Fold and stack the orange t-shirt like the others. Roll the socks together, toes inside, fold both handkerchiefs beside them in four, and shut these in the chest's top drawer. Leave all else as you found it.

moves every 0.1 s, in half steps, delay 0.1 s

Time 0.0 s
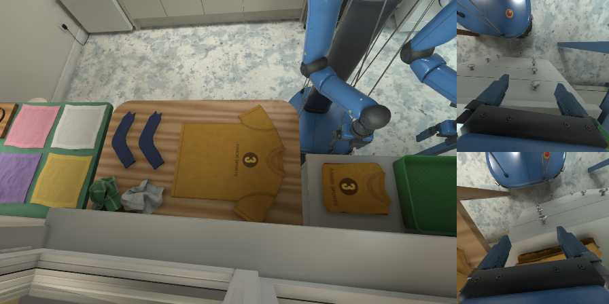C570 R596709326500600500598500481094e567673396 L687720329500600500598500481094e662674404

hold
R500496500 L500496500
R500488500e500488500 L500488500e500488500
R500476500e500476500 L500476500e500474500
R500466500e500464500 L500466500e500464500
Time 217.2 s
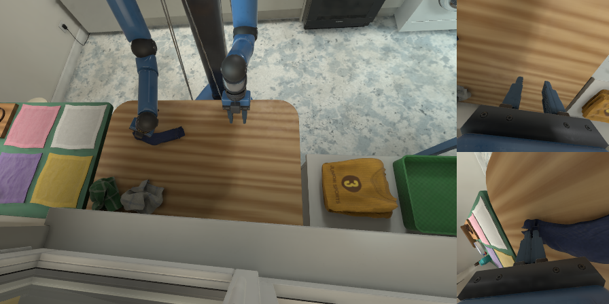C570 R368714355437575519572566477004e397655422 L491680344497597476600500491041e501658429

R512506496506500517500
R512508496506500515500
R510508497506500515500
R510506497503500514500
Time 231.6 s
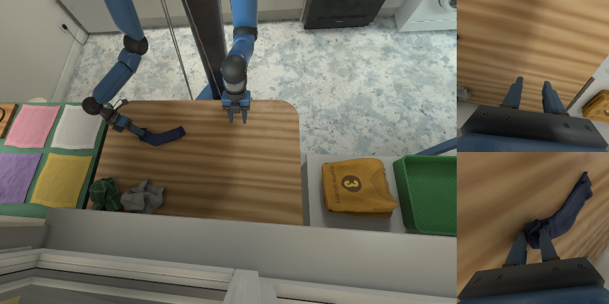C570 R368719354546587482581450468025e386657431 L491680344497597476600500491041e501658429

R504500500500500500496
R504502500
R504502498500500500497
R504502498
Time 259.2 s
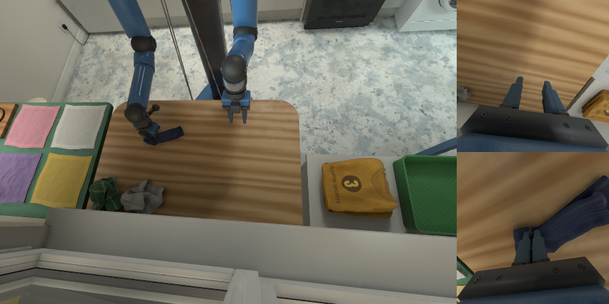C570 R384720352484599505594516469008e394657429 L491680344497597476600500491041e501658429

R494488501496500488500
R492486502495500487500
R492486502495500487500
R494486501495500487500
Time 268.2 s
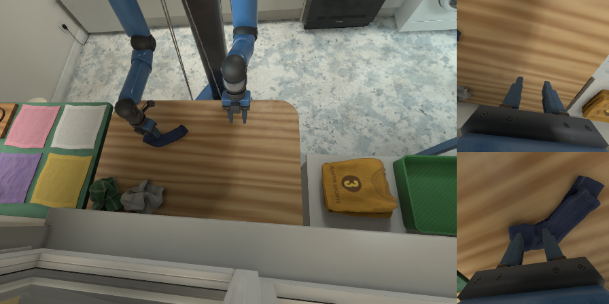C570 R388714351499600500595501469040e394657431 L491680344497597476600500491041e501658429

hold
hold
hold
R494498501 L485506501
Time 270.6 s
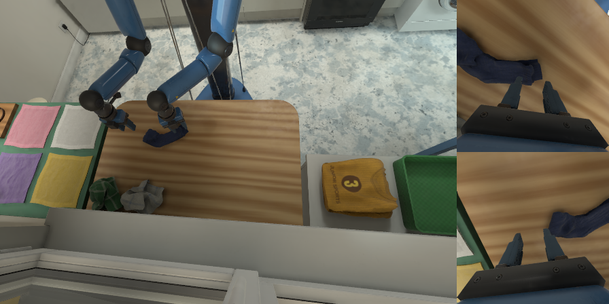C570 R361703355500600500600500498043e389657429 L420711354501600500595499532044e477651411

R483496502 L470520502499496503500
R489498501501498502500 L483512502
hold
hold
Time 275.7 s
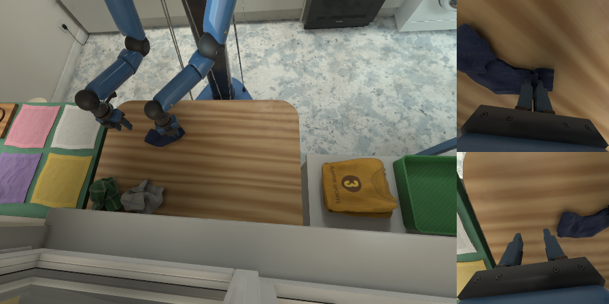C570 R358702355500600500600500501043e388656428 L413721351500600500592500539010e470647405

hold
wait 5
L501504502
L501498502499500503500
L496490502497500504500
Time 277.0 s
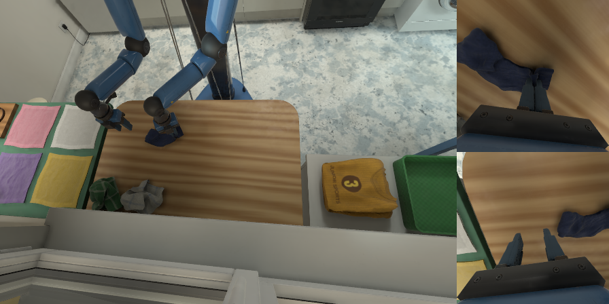C570 R358702355500600500600500501043e388656428 L412716351496600496592506538006e472649408

L493470499493500508500
L495480498
L496488500497500504500
hold
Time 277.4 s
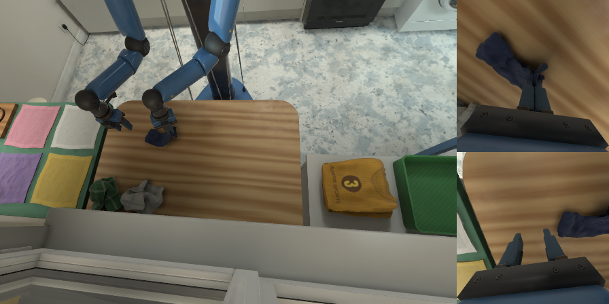C570 R358702355500600500600500501043e388656428 L410710351490599491592513538006e475650410

hold
hold
hold
hold
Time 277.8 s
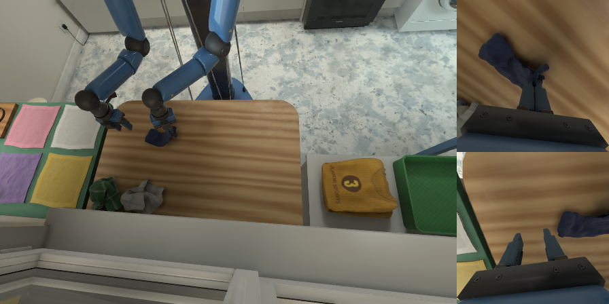C570 R358702355500600500600500501043e388656428 L409709351489599490592514538006e475650411

hold
hold
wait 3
L496490497498502501500
L494482496
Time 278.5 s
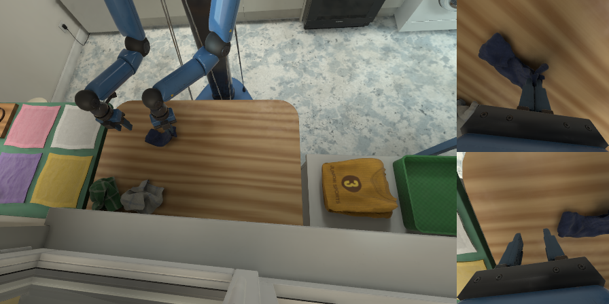C570 R358702355500600500600500501043e388656428 L409709351489599490592514538006e475650411

L491472496496502505500
L488466495494504505500
L484458495492506506500
L481450494490506507500
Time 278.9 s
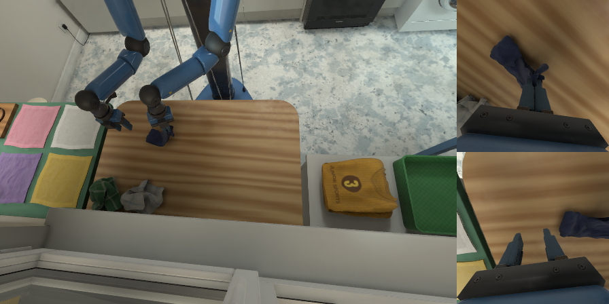C570 R358702355500600500600500501043e388656428 L408704350486598487592517535006e475650411

L480448492488506508500
L480446492489506510500
L480446492491506509500
L480446492490506507500
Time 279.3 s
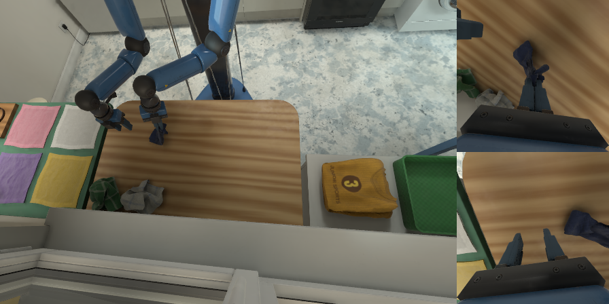C570 R358702355500600500600500501043e388656428 L403692348479596480592526529006e475650411

L482444491490506507500
L482444491489506510500
L483444489489508510500
L485444488491508509500
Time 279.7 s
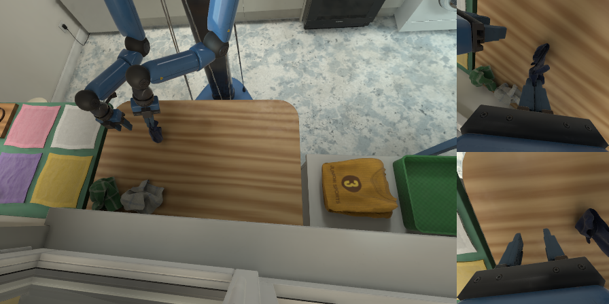C570 R358702355500600500600500501043e388656428 L399680346473593475591533523006e473650411

L486446487491508509500
L489448488491508509500
L490454489491508509500
L491460491493506508500
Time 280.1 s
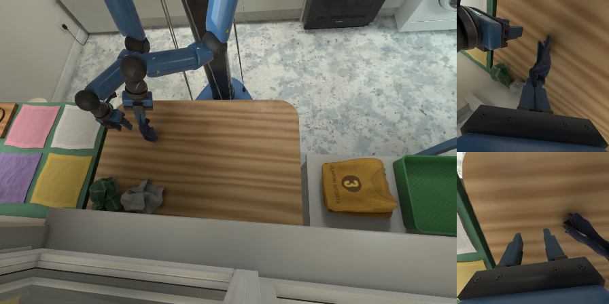C570 R358702355500600500600500501043e388656428 L396668344465589470590541515006e472649409

L494470492496504506500
L496478493497504504500
L498488496
hold
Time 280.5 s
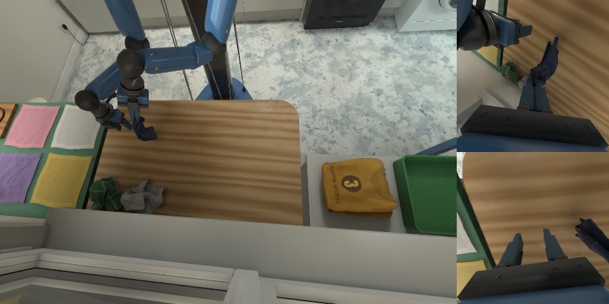C570 R358702355500600500600500501043e388656428 L395661342460586469589545510006e471648408

hold
hold
hold
hold
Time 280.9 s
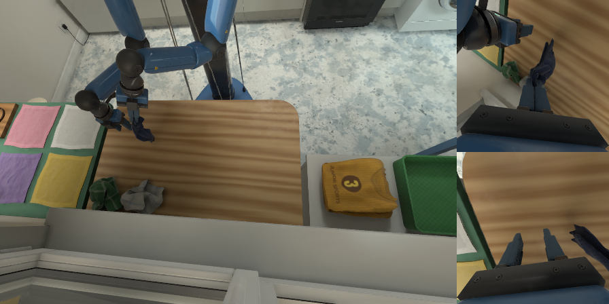C570 R358702355500600500600500501043e388656428 L395661342460586468589545510006e471648407

hold
hold
hold
hold
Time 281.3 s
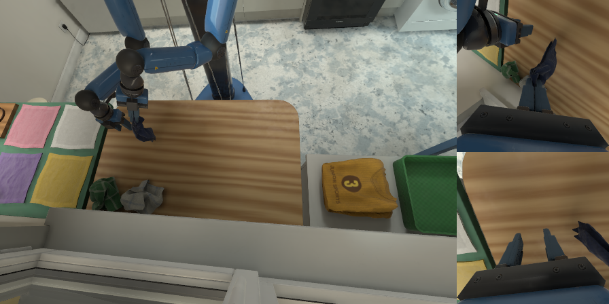C570 R358702355500600500600500501043e388656428 L395661342460586468589545510006e471648407

hold
hold
hold
hold
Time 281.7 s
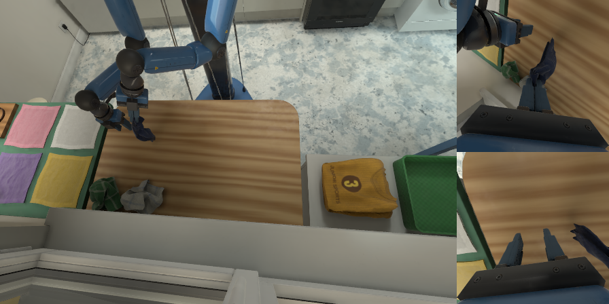C570 R358702355500600500600500501043e388656428 L395661342460586468589545510006e471648407

hold
hold
hold
hold
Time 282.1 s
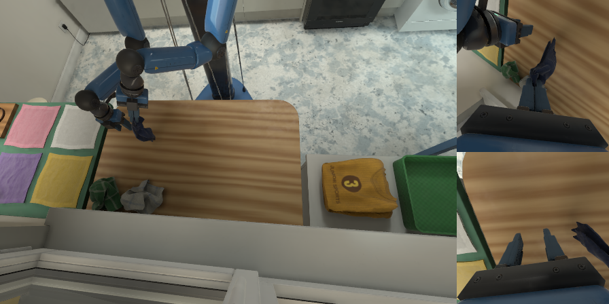C570 R358702355500600500600500501043e388656428 L395661342460586468589545510006e471648407

hold
hold
hold
hold
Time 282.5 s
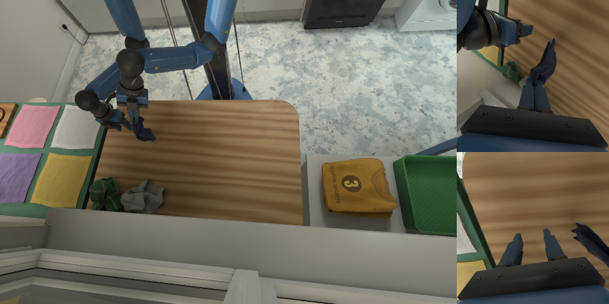C570 R358702355500600500600500501043e388656428 L395661342460586468589545510006e471648407

hold
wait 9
L504504498
L509512495
L513520495502502499500
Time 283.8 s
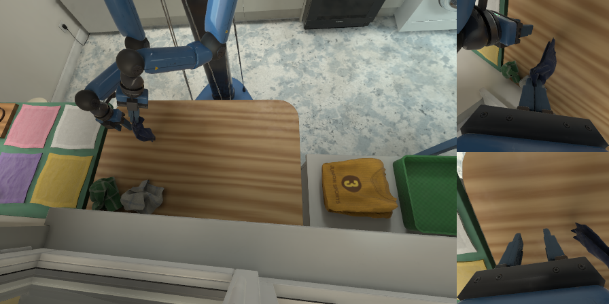C570 R358702355500600500600500501043e388656428 L395661342460586468589545510006e471648408

L518524495504504495500
L524530494504506495500
L529536494504504495500
L531540495506502495500
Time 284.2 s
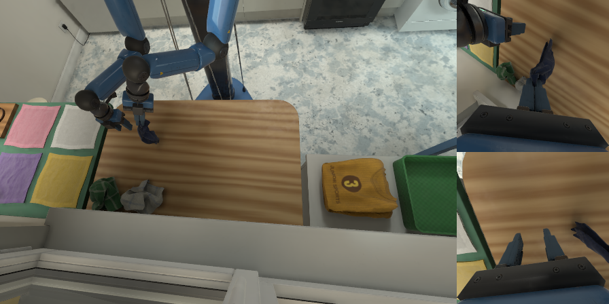C570 R358702355500600500600500501043e388656428 L399667340461587472590543508006e474649408

L533540494506498495500
L534540496505496497500
L535540498505496497500
L535540498506496495500
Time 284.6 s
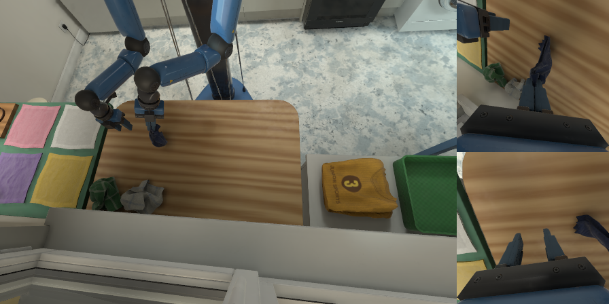C570 R358702355500600500600500501043e388656428 L406676339464590475591540511006e478651409

L535540498506496495500
L535542498504494495500
L535540498504494495500
L535540498506496495500
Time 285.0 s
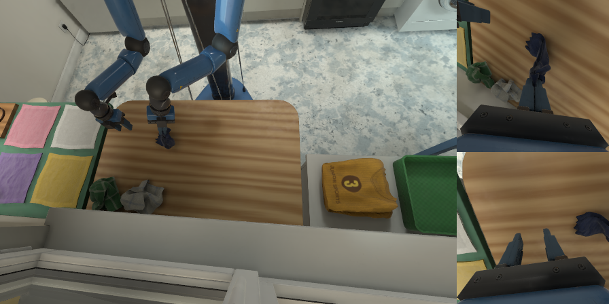C570 R358702355500600500600500501043e388656428 L413685338468592478592536516006e482652411

L536540500507496496500
L534540501505494497500
L535540502506494495500
L535538507509492491500
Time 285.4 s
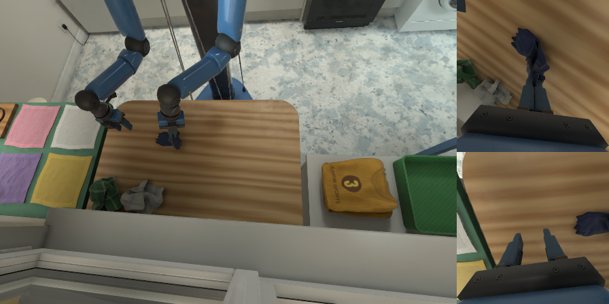C570 R358702355500600500600500501043e388656428 L421694338472594481592532521006e485653412

L535538511511490487500
L534538514513490486500
L532536515513490486500
L532536515513488486500
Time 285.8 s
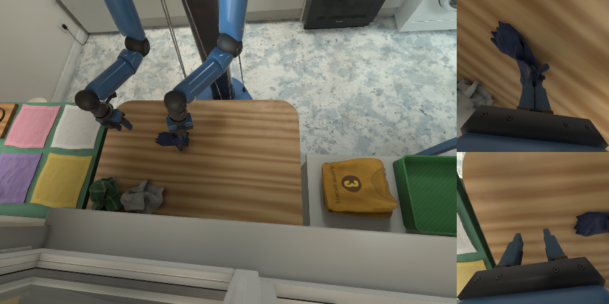C570 R358702355500600500600500501043e388656428 L429703340480597488593522529006e486654412

L532534515511488487500
L531530516510490488500
L531528516510492488500
L531526516508494489500
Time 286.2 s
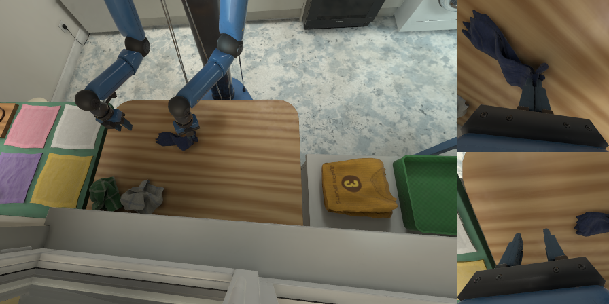C570 R358702355500600500600500501043e388656428 L436710343490599495592511539006e486654412

L528522515504496491500
L525520514503496492500
L523518513503496492500
L515518508
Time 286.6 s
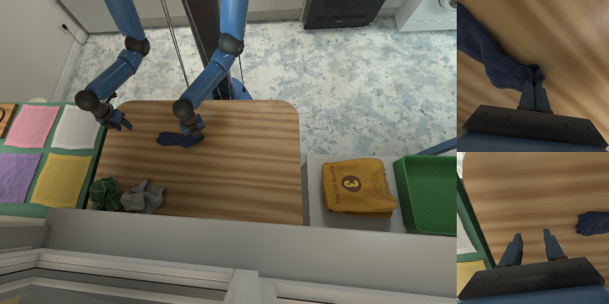C570 R358702355500600500600500501043e388656428 L442716346498600499591503542006e488654414

L506516504501500497500
L501514502
L498512501
L497510499
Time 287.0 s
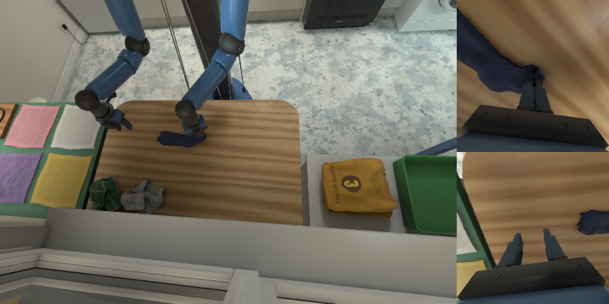C570 R358702355500600500600500501043e388656428 L444719348500600500590500543006e488654414

L497508499
L500508500
hold
hold
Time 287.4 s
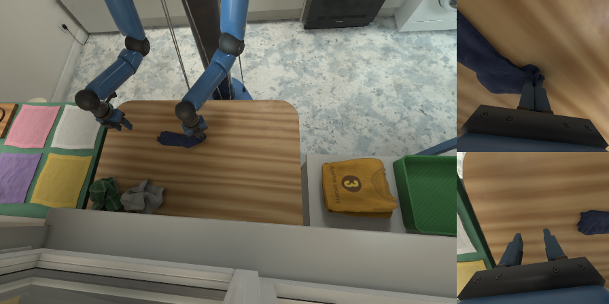C570 R358702355500600500600500501043e388656428 L444720347500600500590500543006e488654414

L500506500500500500508
hold
L500506500500500500510
L500506500500500500507
L498502501500500500514
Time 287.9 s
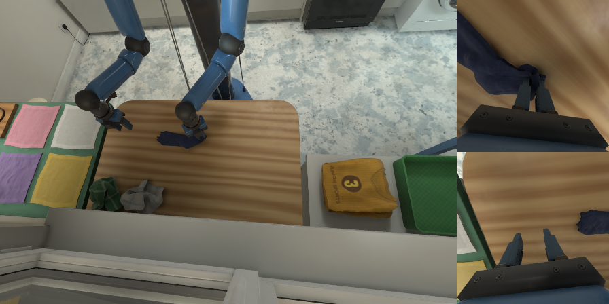C570 R358702355500600500600500501043e388656428 L444721347500600499590500543016e488654414

R500498500
L501502502
hold
hold
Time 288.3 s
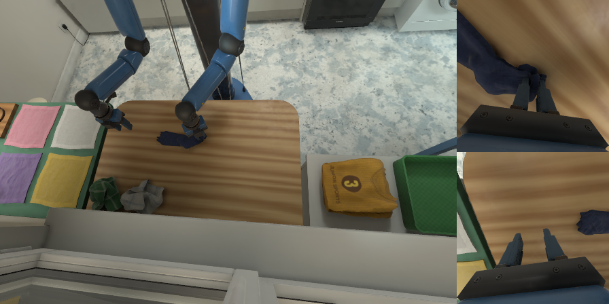C570 R358702355500600500600500501043e388656428 L444720347500600499590500543027e488654414

hold
L500502500502500499511
L500496500
L502488499
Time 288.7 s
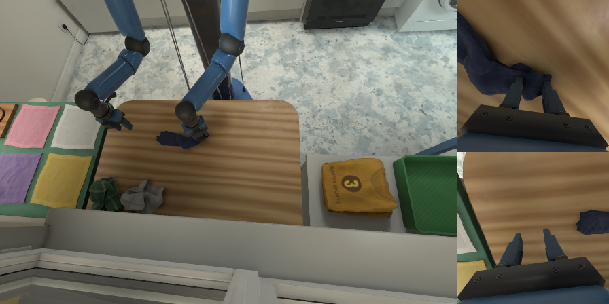C570 R358702355500600500600500501043e388656428 L444720347500600500590500543041e488654414

L503476501
L504466500500500500503
L504466500
L504472500
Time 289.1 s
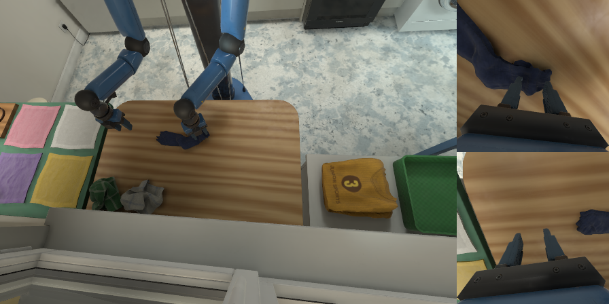C570 R358702355500600500600500501043e388656428 L444715347500600500590500543044e488654414

L503480501
L500488500
L500494500
hold
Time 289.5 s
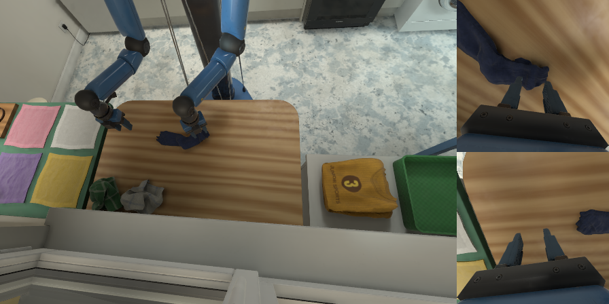C570 R358702355500600500600500501043e388656428 L445711347500600500590500543044e488654414

hold
R513502498 L506496499
R526504498 L515490499498504501500
R537504497500502500500 L521486498497508499500
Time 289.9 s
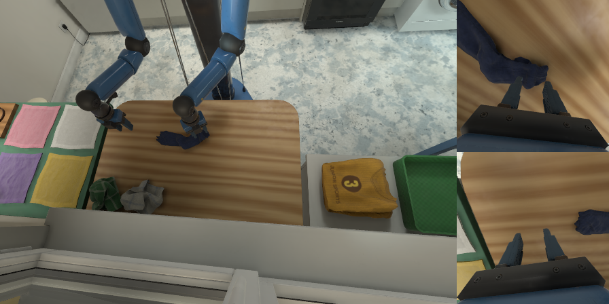C570 R359703354500600500600500501043e388656428 L446710347500600500591500542044e488655414

R544504493500504500500 L525482496496510500500
R550504492499506498500 L529480496495514498500
R557506493499506498500 L533478499495518498500
R562508493500506500500 L537476497495518498500
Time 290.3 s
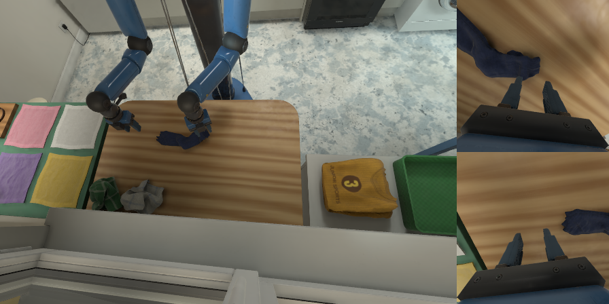C570 R370704353500600500600500497043e390657429 L452706346501600497594500534044e491655417

R563510492500506500500 L540476495494518496500
R561512491500506500500 L539476493494518496500
R556512491500506500500 L540478495495520498500
R550514492499504498500 L542482494497524499500
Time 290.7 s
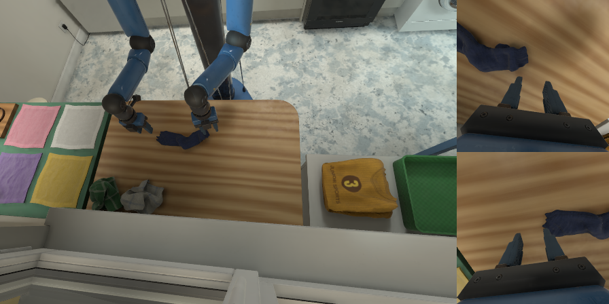C570 R383706351499600500600501493043e393657430 L460701345501600492598500520044e494656420

R545516495499504498500 L543484491497526499500
R540516495 L543486491497526499500
R536516495500502500500 L542488494496528500500
R531516495500504500500 L541488492496528500500
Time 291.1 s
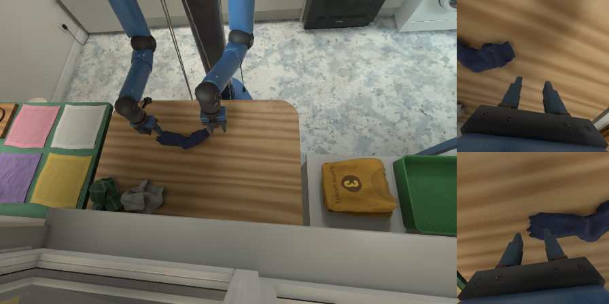C570 R393710350500600500600500490043e394657429 L470698343499599489600501500044e497657422

R529516494 L538490492497528499500
R525514496499502498500 L533492494497524499500
R521512496499502498500 L529492494497520499500
R517510498500502500500 L525494496497514499500
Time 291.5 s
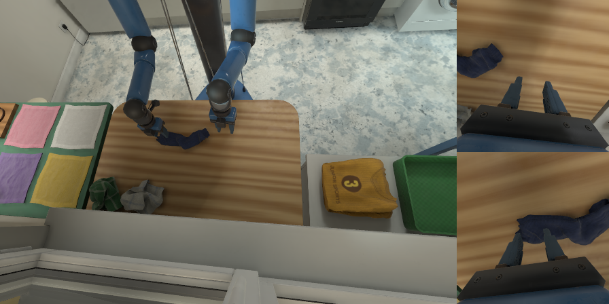C570 R399713348500600500599500488043e395657429 L478696342497599487598500480044e499657424

R514508497500502500500 L519494497499508498500
R508504498 L510496497
L504498498500500500500
L500500500
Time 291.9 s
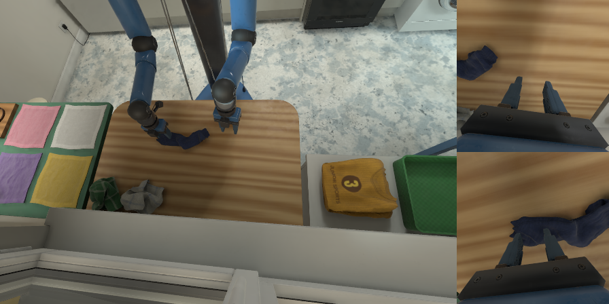C570 R401715348500600500599500487043e396657428 L481695341497599487597500475044e500657424

hold
hold
R500502500
R502506499500504500503
R502510499500508500500
